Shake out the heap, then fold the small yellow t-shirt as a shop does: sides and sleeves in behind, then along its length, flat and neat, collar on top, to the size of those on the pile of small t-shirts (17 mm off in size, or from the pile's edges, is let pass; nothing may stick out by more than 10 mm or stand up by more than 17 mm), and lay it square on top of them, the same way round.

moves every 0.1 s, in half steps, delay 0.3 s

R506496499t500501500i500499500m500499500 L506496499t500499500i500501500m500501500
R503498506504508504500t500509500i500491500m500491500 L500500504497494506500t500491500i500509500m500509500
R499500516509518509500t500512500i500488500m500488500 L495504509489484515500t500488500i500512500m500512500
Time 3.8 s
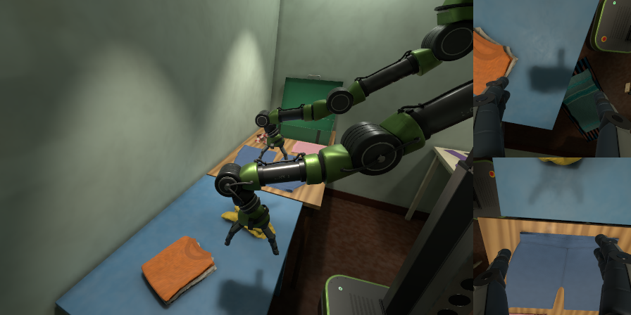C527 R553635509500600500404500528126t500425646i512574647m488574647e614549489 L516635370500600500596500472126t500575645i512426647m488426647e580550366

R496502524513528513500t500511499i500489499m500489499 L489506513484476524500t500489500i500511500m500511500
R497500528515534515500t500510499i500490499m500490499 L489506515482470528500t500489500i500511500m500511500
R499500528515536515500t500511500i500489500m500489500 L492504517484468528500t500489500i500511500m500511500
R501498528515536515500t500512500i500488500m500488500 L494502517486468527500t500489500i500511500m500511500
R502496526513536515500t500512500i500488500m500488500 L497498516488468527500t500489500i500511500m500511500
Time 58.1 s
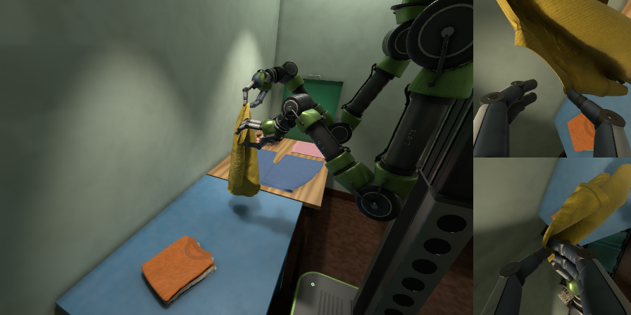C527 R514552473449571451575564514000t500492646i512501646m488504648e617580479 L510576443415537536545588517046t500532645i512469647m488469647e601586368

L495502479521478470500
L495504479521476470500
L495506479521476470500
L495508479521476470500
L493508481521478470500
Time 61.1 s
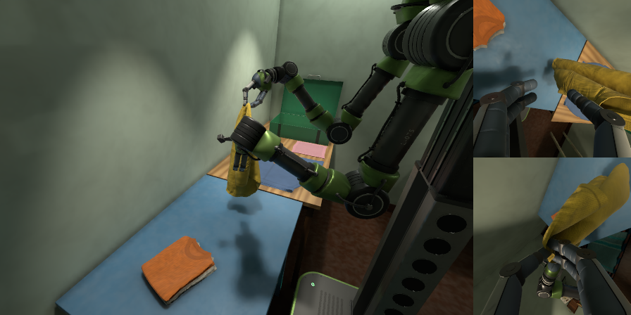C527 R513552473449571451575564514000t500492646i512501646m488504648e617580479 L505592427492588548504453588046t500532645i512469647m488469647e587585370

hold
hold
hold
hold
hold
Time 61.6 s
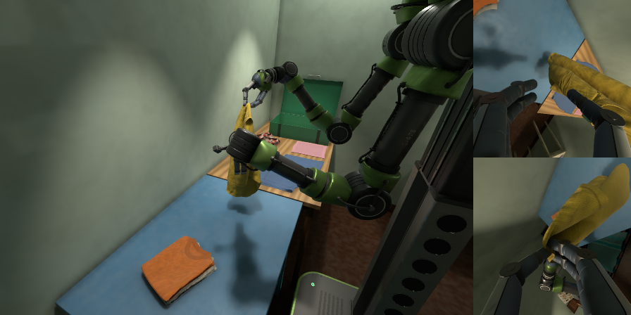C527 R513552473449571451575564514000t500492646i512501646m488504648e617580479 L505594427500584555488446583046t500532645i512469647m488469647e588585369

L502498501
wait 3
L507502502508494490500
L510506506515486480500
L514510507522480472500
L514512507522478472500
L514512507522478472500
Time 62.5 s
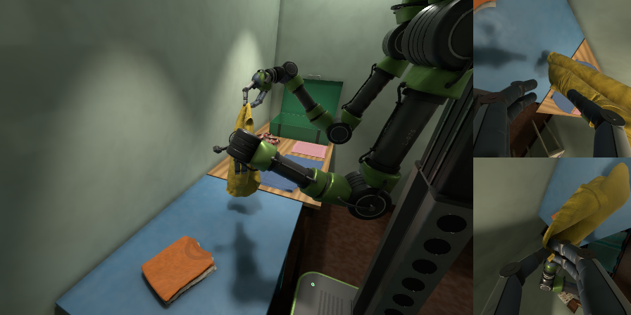C527 R513552473449571451575564514000t500492646i512501646m488504648e617580479 L505595428501582557485444582046t500532645i512469647m488469647e588585369

L514512507522478472500
L515512509524478471500
L515512509524478471500
L515512509524480471500
L514510507522480472500
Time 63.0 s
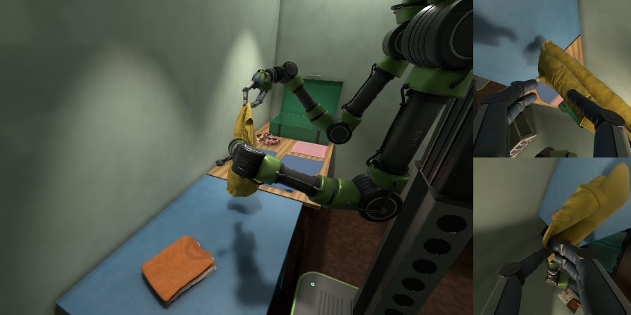C527 R513552473449571451575564514000t500492646i512501646m488504648e617580479 L508597430508571570459438567046t500532645i512469647m488469647e594586368

L514510507522480472500
L515512509522478472500
L515512509522478472500
L515512509522478472500
L515512509522478472500
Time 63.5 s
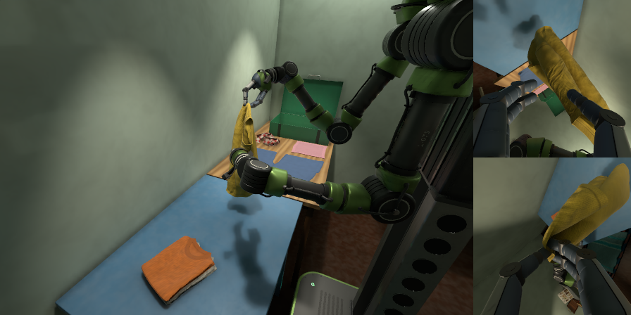C527 R513552473449571451575564514000t500492646i512501646m488504648e617580479 L510599432510557582438439550046t500532645i512469647m488469647e601586367

L515512509524478471500
L517512508524478471500
L517512508522480472500
L517512510522480472500
L515512511522480472500
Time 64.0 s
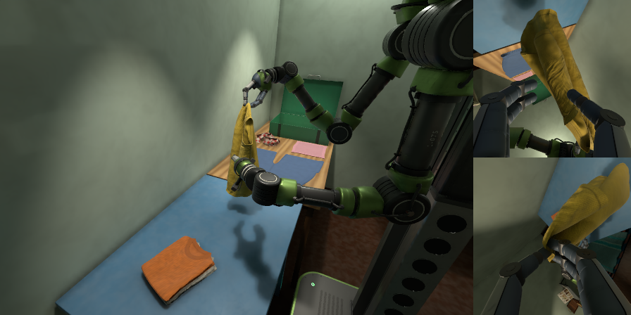C527 R513552473449571451575564514000t500492646i512501646m488504648e617580479 L513602434506538592417450526046t500532645i512469647m488469647e609586366

L515512511522478472500
L515512509520480474500
L512508505514486482500
L507502502508492492500
hold
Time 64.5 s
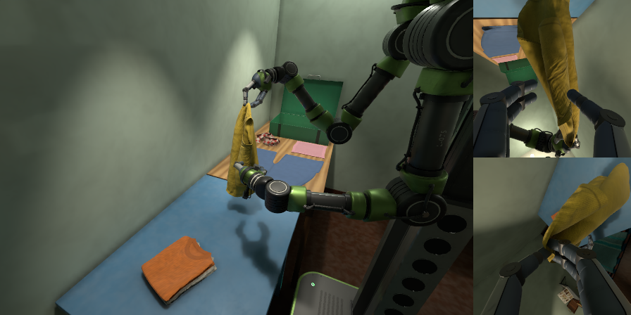C527 R513552473449571451575564514000t500492646i512501646m488504648e617580479 L516604437497522598406467505046t500532645i512469647m488469647e617585364

L502498500
hold
L502500501
L503502512
L502504526
L503506536
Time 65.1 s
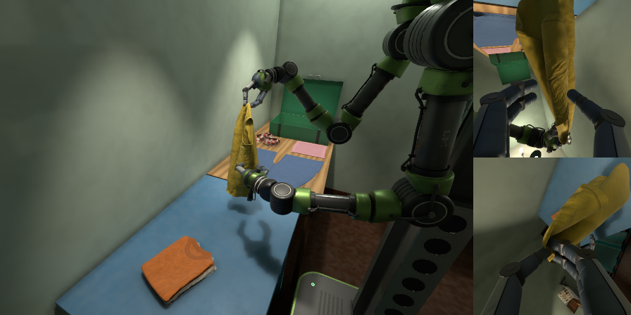C527 R513552473449571451575564514000t500492646i512501646m488504648e616580479 L517605437493517598404473498046t500532645i512469647m488469647e620584362

L502508539
L502508539
L502508539
L503508538
L503508536
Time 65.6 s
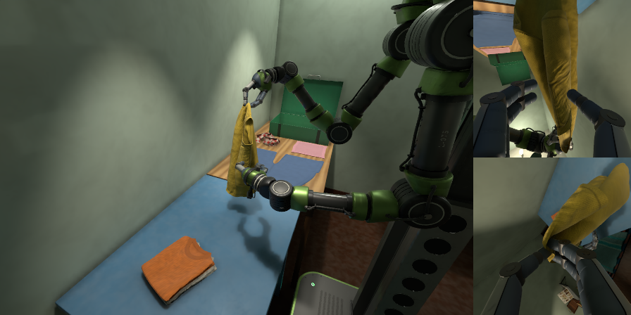C527 R513552473449571451575564514000t500492646i512501646m488504648e616580479 L517606443494517598404473498046t500532645i512469647m488469647e618585361

L502504524
hold
hold
hold
hold
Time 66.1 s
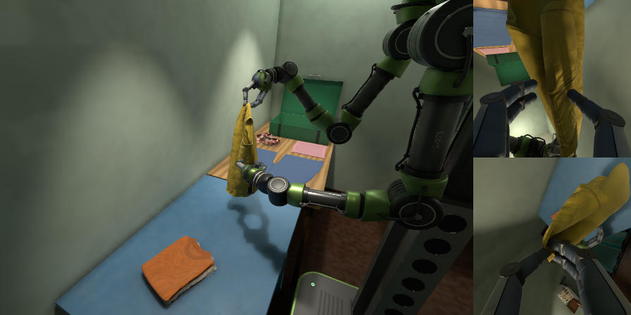C527 R513552473449571451575564514000t500492646i512501646m488504648e617580479 L517608451494517598404473498046t500532645i512469647m488469647e614585361

hold
hold
hold
hold
Lt500499500i500501500m500501500
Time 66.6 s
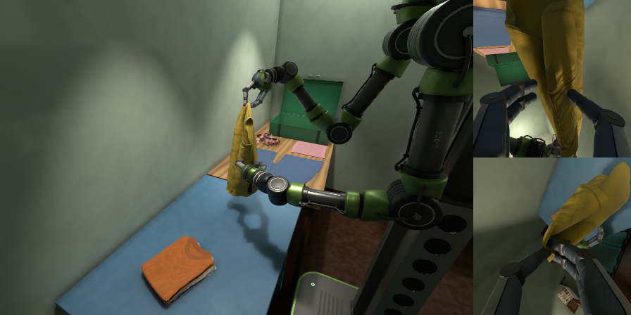C527 R513552473449571451575564514000t500492646i512501646m488504648e617580479 L517608451493517598404473498046t500532645i512469647m488469647e614585361

Lt500495500i500505500m500505500
hold
Lt500495500i500505500m500505500
Lt500495500i500505500m500505500
Lt500495500i500505500m500505500
Lt500495500i500505500m500505500
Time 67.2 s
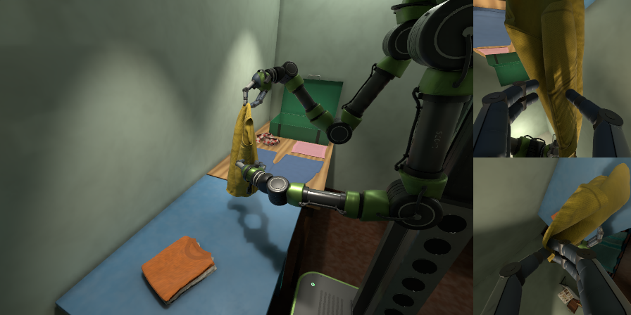C527 R513552473449571451575564514000t500492646i512501646m488504648e617580479 L517608451493517598404473498039t500529645i512472647m488472647e614585361

Lt500495500i500505500m500505500
Lt500495500i500505500m500505500
Lt500495500i500505500m500505500
Lt500495500i500505500m500505500
Lt500495500i500505500m500505500
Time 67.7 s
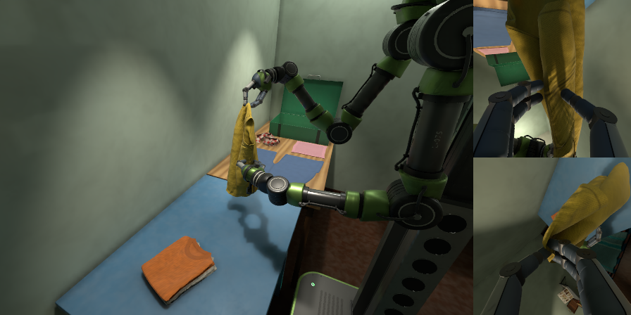C527 R513552473449571451575564514000t500492646i512501646m488504648e617580479 L517608451493517598404473498025t500521645i512479647m488479647e614585361

Lt500495500i500505500m500505500
Lt500495500i500505500m500505500
Lt500495500i500505500m500505500
Lt500495500i500505500m500506500
Lt500495500i500506500m500506500
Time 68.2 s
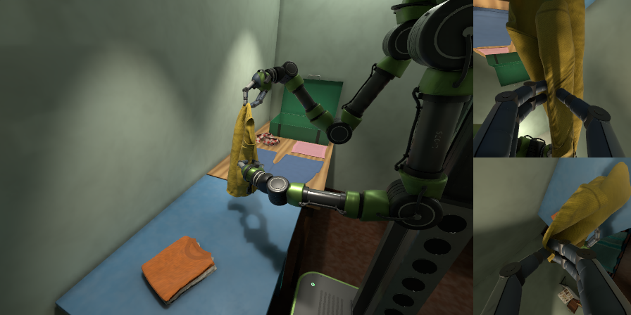C527 R513552473449571451575564514000t500492646i512501646m488504648e617580479 L517608451493517598404473498010t500514645i512487647m488486647e614585361

Lt500495500i500506500m500506500
Lt500495500i500506500m500506500
Lt500494499i500507499m500507499
Lt500491496i500508497m500508497
Lt500480489i500517492m500517492
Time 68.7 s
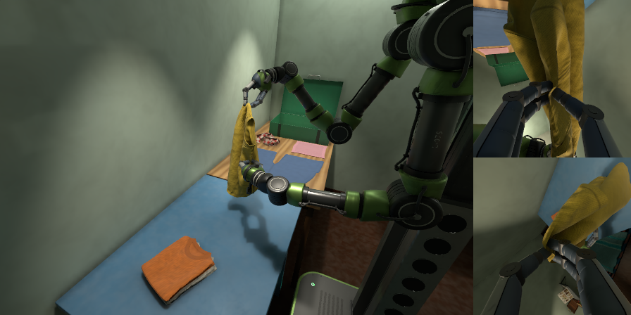C527 R513552473449571451575564514000t500492646i512501646m488504648e617580479 L517608451493517598404473498000t500508646i512493647m488493647e614585361

Lt500471481i500524486m500524486
Lt500470480i500525485m500525485
Li500525486m500524486
hold
hold
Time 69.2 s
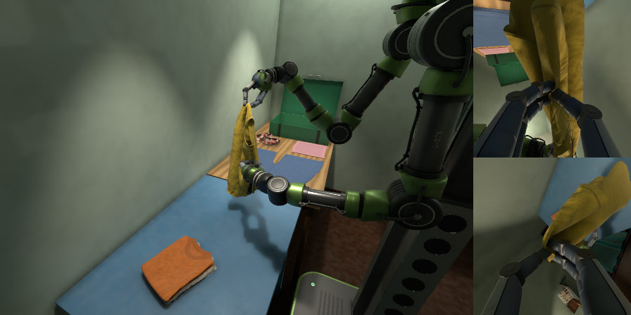C527 R513552473449571451575564514000t500492646i512501646m488504648e617580479 L517608451493517598404473498000t500506646i512495648m488496648e614585361

hold
hold
hold
hold
hold
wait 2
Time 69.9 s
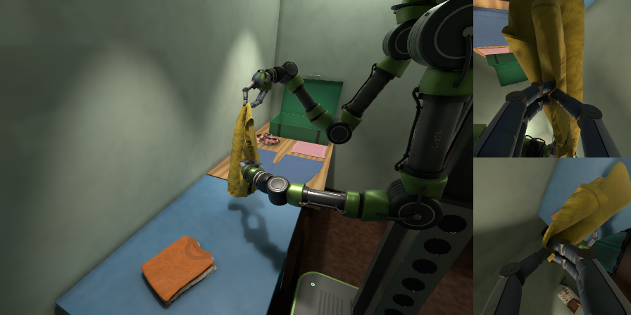C527 R513552473449571451575564514000t500492646i512501646m488504648e617580479 L517608451493517598404473498000t500506646i512495647m488496647e614585361

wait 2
R506500507502500500500 L496486493493506506500
R509502512504502499500 L488474484485510514500
R512502516505502497500 L483464480480514519500
R512504516 L482462478479514522500
R512502516503502497500 L483460480479514522500
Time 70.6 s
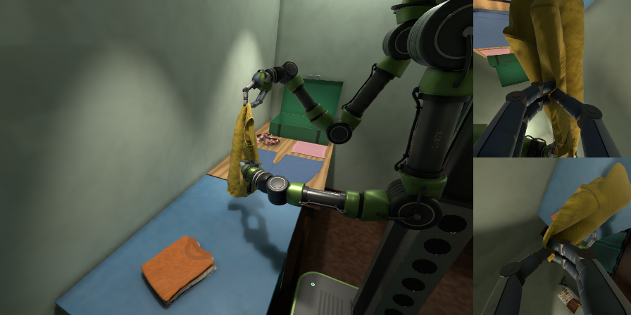C527 R514552474449571451575564514000t500492646i512501646m488504648e617580479 L517607451495519598404471501000t500506646i512495647m488496647e614585361

R512504516506502499500 L483458480479514522500
R512502516506502499500 L483458482479514522500
R512502516506502499500 L483456484479514522500
R512502516503502497500 L484454485478516520500
R512504516503502497500 L484454485478514520500
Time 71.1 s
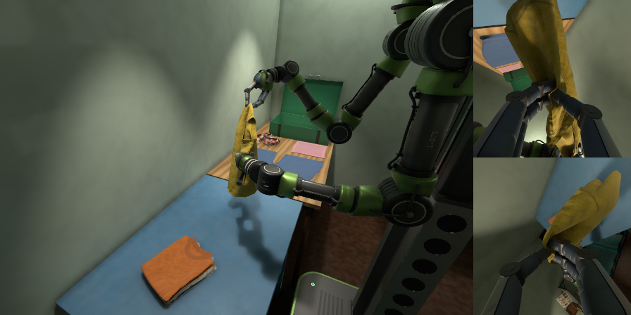C527 R516553478450574455577562515000t500492646i512501646m488504648e617580480 L512599446501534594411457516000t500506646i512496647m488496647e611586364

R512504516505502497500 L484454485478514520500
R513502517 L484452487479514522500
R515502517506502499500 L485450489479514522500
R514502515506502499500 L485448491479514522500t500471482
R512504514 L487448491479516522500
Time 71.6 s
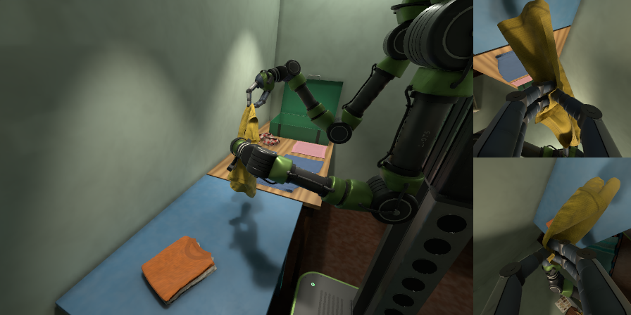C527 R518554482451576458578560516000t500492646i512501646m488504648e618580481 L508590443504550587422448534000t500505646i512496647m488496647e603586366

R512504516505502497500 L487446491479516522500
R512504516 L485444491479514522500
R512502516505502497500 L486442493480514519500
R512502516 L486440495480514519500
R512502516506502499500 L488438495479514522500
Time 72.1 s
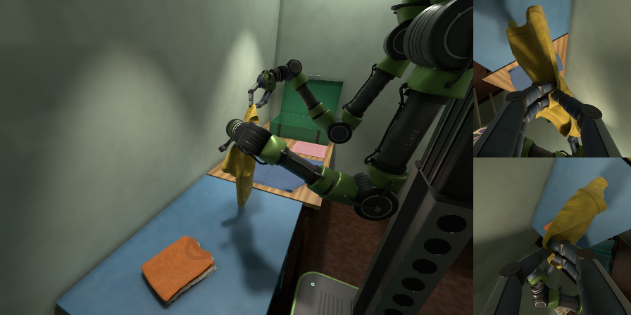C527 R520555485451578462580558517000t500492646i512501646m488504648e619580481 L505579441504564577436443551000t500505646i512496647m488496647e593586369

R512502516506502499500 L489438497479514522500
R512504516505502497500 L489436497479514522500
R512504516505502497500 L487436497479516522500i500523487
R512502514 L487438499480514519500
R509500510 L492456500487510514500
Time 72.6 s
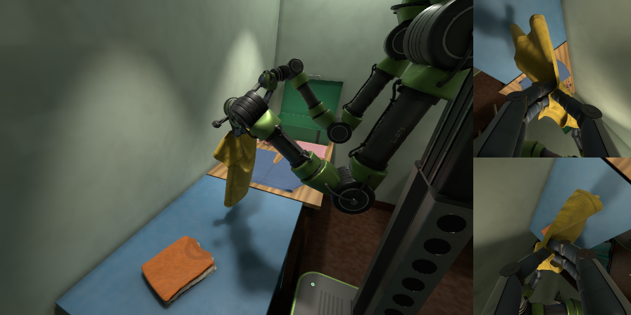C527 R522556489452581465581556518000t500492646i512501646m488504648e619580482 L501566439500576565451443566000t500505646i512496647m488496647e580584372

hold
hold
hold
hold
hold
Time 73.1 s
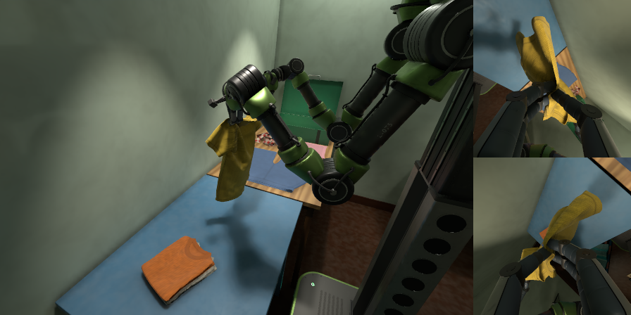C527 R524557492453582467582555519000t500492646i512501646m488504648e620580483 L499557439496582557463446575000t500505646i512496647m488496647e568580376

hold
L502498500
hold
hold
hold
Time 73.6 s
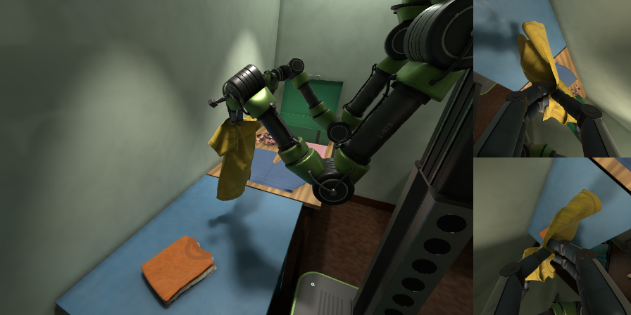C527 R524557491453582467582555519000t500492646i512501646m488504648e620580483 L499557439496582557463446575000t500505646i512496647m488496647e568580376

hold
hold
hold
R500500492 L499498488
R496500484 L494498477
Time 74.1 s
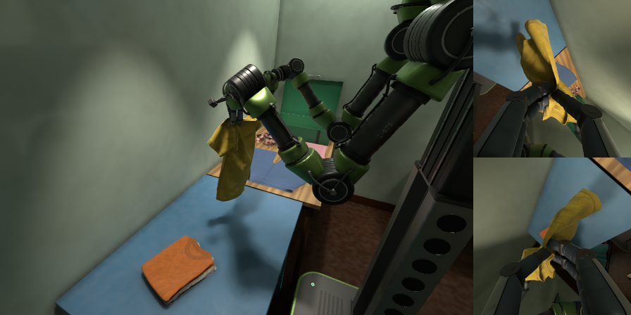C527 R524557491453582467582555519000t500492646i512501646m488504648e620580483 L499557439496582557463446575000t500505646i512496647m488496647e568580376

R495498479502502500500 L490498468
R495498479 L490498468
R496498484 L494498477
R493488496 L490490492
R457440519 L457442517
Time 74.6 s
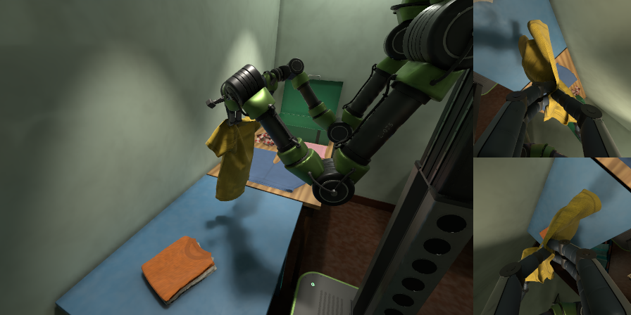C527 R523557489453582468582554519000t500492646i512501646m488504648e619580482 L497557435496582557463446575000t500505646i512496647m488496647e568580375

R423394538 L423394538
R427402537 L429400537499500502500
R467458517 L467456517
R545554481 L543554481
R611626447 L611626447
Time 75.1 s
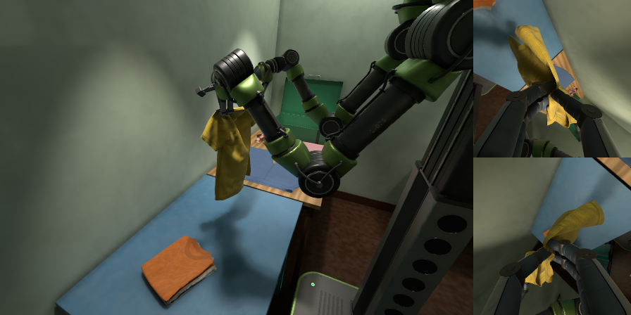C527 R514546492453582468582554519000t500492646i512501646m488504648e610576486 L488546437496582557463446575000t500505646i512496647m488496647e557575377

R635648437 L635650437
R598600455 L598600455
R524520490 L523518492
R432428534 L432426534
R369358562 L369358562
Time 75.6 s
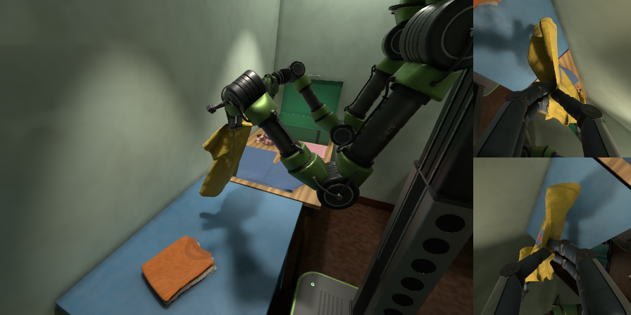C527 R527562485453582468582554518000t500492646i512501646m488504648e623582479 L501562431495582557463445575000t500505646i512496647m488496647e571581373

R374358558 L376358558
R428410535 L428412535
R517506494 L516506492
R600590454501500504500 L600592454
R644650433 L644648433
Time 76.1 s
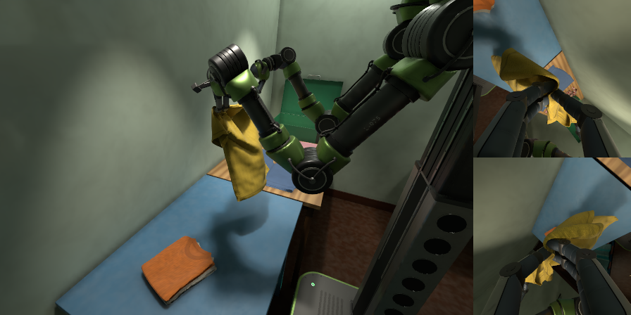C527 R511545493453582468582554518000t500492646i512501646m488504648e607574487 L485545439496582556463446576000t500505646i512496647m488496647e554573378

R614624446 L615624448
R554566476 L554566476
R482494511 L482494509
R439452530 L439452528
R443446527 L443446527
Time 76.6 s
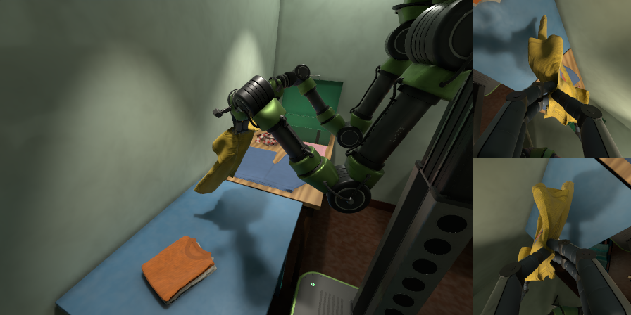C527 R530564484452582468581555519000t500492646i512501646m488504648e628584477 L504563430494582557464445575000t500505646i512496647m488496647e576583372

R470466514 L471466516
hold
L517488494
hold
R504498499
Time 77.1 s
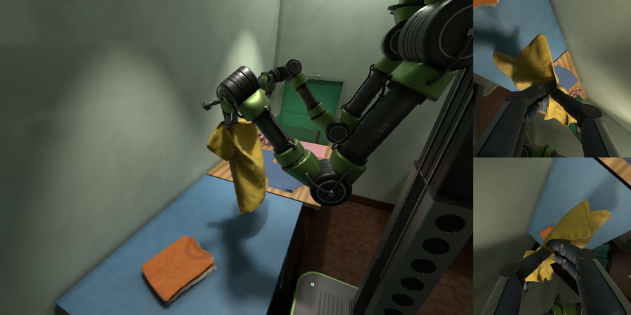C527 R520558488453582468582554519000t500492646i512501646m488504648e619581481 L494558434496582557463446576000t500505646i512496647m488496647e567580375

hold
hold
hold
R504498499 L502498500
R506498499 L503498497
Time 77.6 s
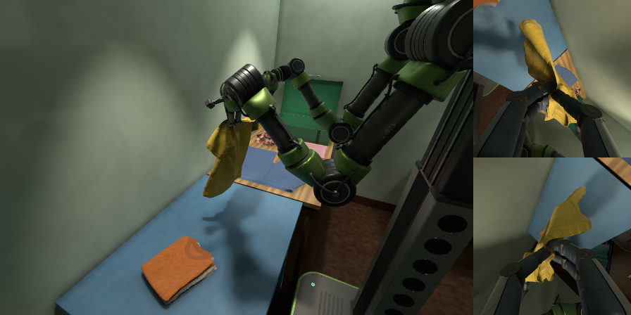C527 R523557488453582468582555519000t500492646i512501646m488504648e619581481 L497557433495582557463446575000t500505646i512496647m488496647e567579374

R504498499
hold
hold
hold
hold
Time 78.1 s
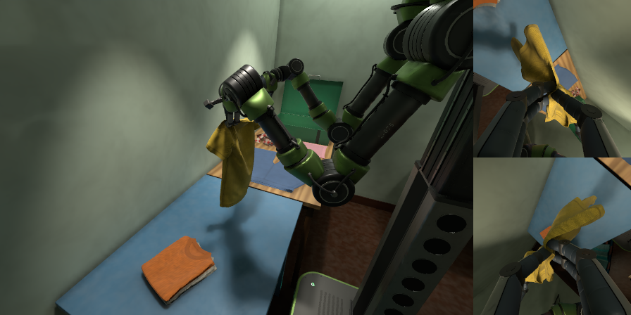C527 R522557488453582468582555519000t500492646i512501646m488504648e619581481 L496557433495582557463446575000t500505646i512496647m488496647e567579375

L502498500
hold
hold
hold
hold
